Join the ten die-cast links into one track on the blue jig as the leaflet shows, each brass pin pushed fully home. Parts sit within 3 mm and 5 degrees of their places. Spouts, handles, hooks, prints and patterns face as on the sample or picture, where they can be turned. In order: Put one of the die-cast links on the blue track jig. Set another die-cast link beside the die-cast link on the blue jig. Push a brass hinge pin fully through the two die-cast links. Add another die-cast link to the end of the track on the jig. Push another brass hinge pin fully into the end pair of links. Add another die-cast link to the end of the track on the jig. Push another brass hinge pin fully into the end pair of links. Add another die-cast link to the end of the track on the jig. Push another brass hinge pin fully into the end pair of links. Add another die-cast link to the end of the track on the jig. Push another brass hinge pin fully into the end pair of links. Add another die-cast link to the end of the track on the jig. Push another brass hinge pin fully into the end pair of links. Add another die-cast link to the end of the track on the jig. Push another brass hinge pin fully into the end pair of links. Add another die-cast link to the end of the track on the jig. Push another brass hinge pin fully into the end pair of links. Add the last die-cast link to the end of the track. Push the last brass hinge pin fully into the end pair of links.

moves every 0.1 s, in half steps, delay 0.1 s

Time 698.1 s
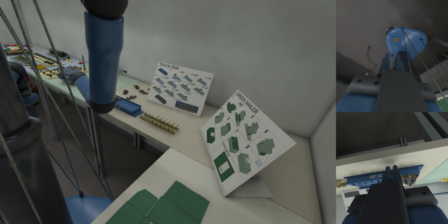C530 R407633484529585544417500555009e441581397 L351621408500600500600500494017e350568329

R524500536
R521500531
R516500524
R511500516
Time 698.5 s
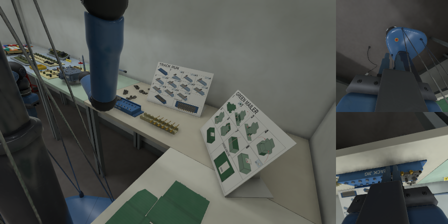C530 R412633491529585544417500555009e441580400 L351621408500600500600500494017e350568329

R508500511
R508500511
hold
hold
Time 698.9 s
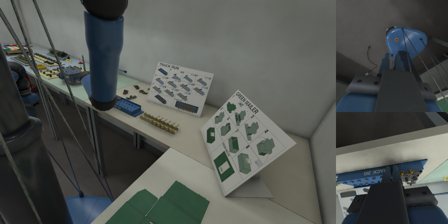C530 R412633491529585544417500555009e441580401 L351621408500600500600500494017e350568329

R505500505
R502500502502502500510
R502500500502502500509
hold
